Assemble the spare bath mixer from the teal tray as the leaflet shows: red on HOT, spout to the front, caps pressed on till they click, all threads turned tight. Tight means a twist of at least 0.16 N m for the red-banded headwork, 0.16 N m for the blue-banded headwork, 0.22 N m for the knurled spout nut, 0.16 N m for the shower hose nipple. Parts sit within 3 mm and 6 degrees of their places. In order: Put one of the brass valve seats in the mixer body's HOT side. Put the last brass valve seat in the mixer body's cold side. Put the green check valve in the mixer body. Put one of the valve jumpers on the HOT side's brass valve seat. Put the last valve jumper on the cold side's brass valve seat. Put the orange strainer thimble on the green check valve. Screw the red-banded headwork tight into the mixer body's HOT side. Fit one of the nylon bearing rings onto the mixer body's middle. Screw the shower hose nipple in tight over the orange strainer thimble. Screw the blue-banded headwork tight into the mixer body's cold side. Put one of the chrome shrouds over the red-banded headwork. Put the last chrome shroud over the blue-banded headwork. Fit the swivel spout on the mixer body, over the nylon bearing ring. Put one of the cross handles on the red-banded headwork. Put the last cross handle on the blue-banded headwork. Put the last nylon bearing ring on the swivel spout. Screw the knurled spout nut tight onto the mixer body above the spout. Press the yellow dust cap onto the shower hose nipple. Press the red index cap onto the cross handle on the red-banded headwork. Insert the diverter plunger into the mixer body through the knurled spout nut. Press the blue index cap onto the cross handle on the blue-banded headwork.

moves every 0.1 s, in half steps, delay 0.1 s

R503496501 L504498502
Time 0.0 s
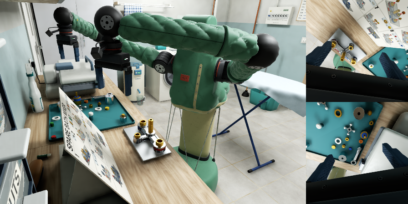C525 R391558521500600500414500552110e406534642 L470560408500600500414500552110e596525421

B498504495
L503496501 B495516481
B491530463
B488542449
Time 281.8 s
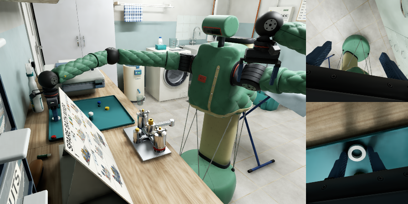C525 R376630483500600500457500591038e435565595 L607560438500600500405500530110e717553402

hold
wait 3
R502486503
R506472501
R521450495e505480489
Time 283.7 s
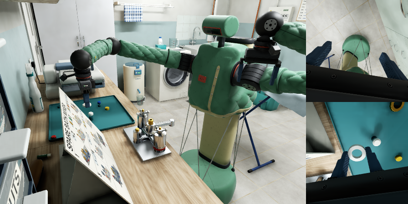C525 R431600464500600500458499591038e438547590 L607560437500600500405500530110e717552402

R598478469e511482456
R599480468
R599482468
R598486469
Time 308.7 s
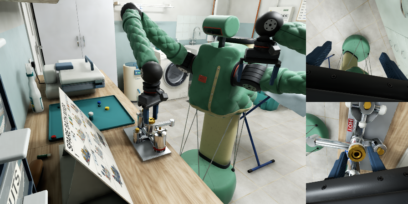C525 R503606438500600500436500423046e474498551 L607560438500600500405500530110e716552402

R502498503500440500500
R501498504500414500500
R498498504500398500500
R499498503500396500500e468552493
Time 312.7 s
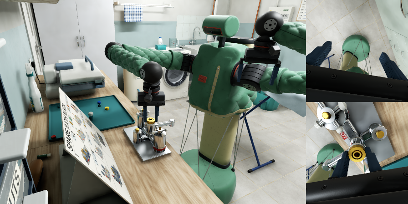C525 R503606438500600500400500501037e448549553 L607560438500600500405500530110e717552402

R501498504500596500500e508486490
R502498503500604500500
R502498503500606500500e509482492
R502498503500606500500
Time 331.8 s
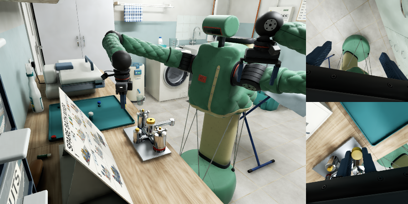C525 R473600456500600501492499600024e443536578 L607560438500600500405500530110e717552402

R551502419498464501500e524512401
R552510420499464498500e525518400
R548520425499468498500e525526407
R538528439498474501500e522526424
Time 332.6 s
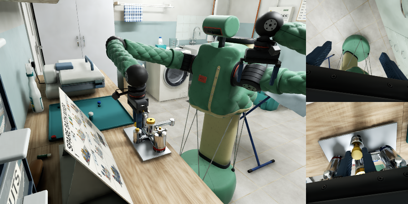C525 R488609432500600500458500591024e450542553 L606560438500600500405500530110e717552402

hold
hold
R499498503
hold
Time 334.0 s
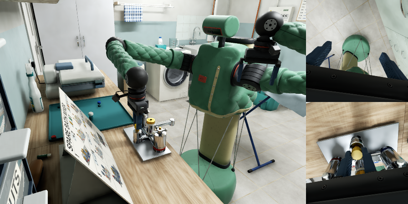C525 R488611432500600500458500591024e450543552 L607560438500600500405500530110e717552402

R501502504
R502504503
hold
hold
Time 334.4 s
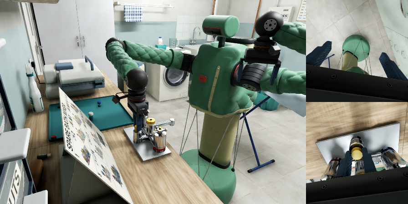C525 R488612432500600500458500591024e450544552 L607560438500600500405500530110e717552402

R499496503
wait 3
R501496502
hold
hold
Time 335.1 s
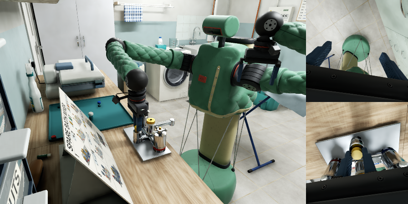C525 R488612432500600500458500591024e450544552 L607560438500600500405500530110e717552402

hold
R499504503
R501510502
R502512503
R502510503
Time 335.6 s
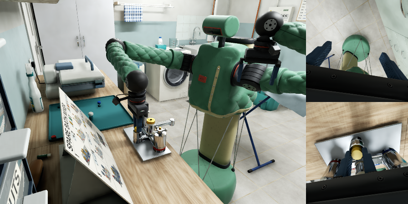C525 R488614432500600500458500591024e450545552 L607560438500600500405500530110e717552402

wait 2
R501504502
R501500502
R501496502
R501492502
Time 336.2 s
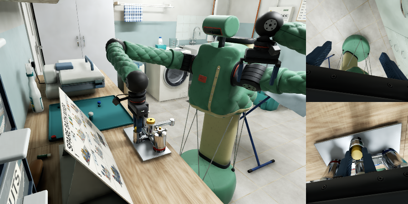C525 R488614432500600501458499591024e450545552 L606560437500600500405500530110e717552402

hold
R501490502
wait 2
R501490502497498499510
hold
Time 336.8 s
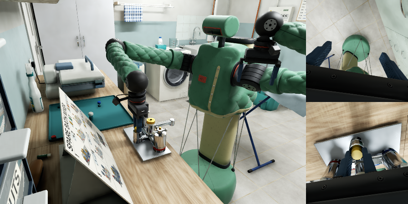C525 R488614432500600501458499591024e450545552 L606560437500600500405500530110e717552402

hold
R501496504500500500500
R499500503
hold
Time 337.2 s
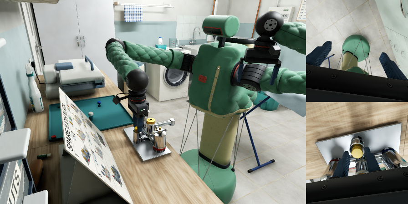C525 R488613432500600500457500590034e450544552 L607560438500600500405500530110e717552402

hold
hold
hold
R499484503
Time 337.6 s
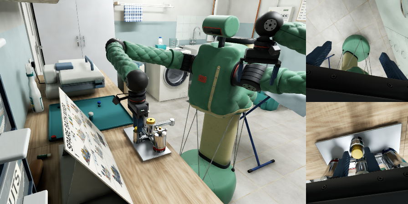C525 R488613432500600500457500590034e450545552 L607560438500600500405500530110e717552402

R495468503
R480446506e506480501
R462434512
R439438521
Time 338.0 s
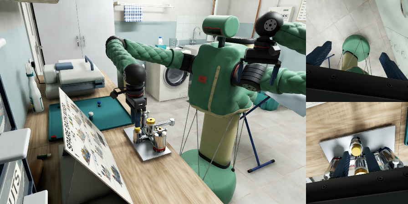C525 R484603433500600500457500590034e450540555 L607560437500600500405500530110e717552402

R420448531
R403460543
R404474547500498500500e482506541
R403484550e484506543
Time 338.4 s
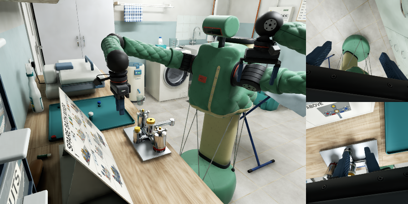C525 R464595440500600500457500590034e446539566 L606560438500600500405500530110e717552402

R404488552500498500500e484510543
R402492556500496500500e484514543
R405494556
R403496557501498502500
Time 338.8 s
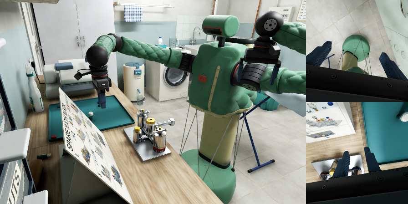C525 R443593451500600500455500589034e442540579 L607560438500600500405500530110e717552402

R402500556501496502500
R400502555e490518531
R403506550500498500500e493516525
R399508548500496500500e493520517
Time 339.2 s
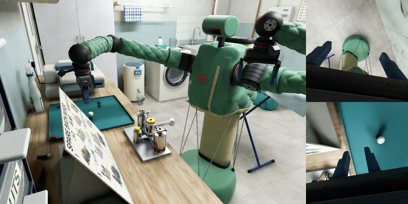C525 R421594463500600500453500588034e439543589 L606560438500600500405500530110e717552402

R401514540e495524506
R400518528498498501500e496524491
R406522512499496503500
R422528486
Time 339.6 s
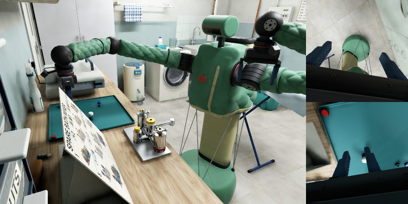C525 R399599468500600500450500587034e438547590 L606560438500600500405500530110e717552402

R444534461500498500500
R466540436
R483546417
R501548407
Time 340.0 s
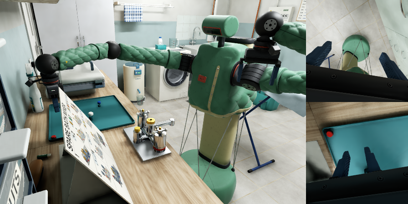C525 R390608455501600500450500586034e440553572 L606560437500600500405500530110e717553402

R512548412499500503500
R516548428
R513544449
R509536472
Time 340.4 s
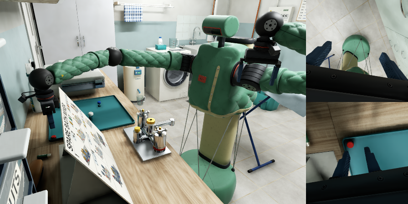C525 R392619440500600500450500586034e445560556 L606560437500600500405500530110e717552402

R505524489
R502510499
hold
hold
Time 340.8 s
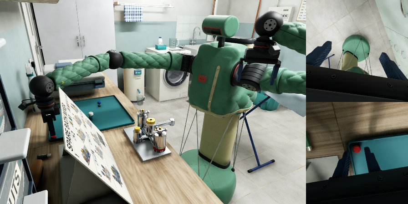C525 R393623438500600500450500586034e446562554 L607560438500600500405500530110e717552402

hold
R502504503
R502512503
R501518504
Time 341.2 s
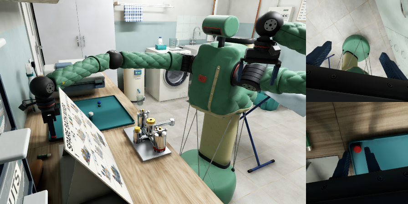C525 R393624438500600500450500586034e446563554 L607560438500600500405500530110e717552402

R501516504
R501512504
R501506502
hold
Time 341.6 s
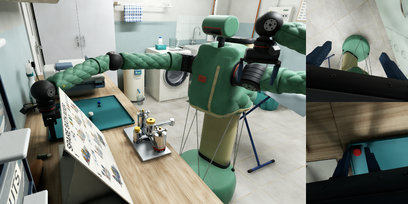C525 R393628438500600500450500586034e445564554 L606560438500600500405500530110e717552402

hold
R501496504500500500484
hold
hold
hold
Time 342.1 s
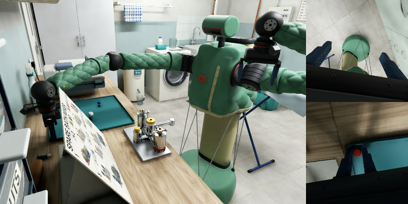C525 R393628438500600500450500586019e445564554 L607560438500600500405500530110e717552402

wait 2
R500496507
R499494513
R498494518e503502498
R499494520e503500501
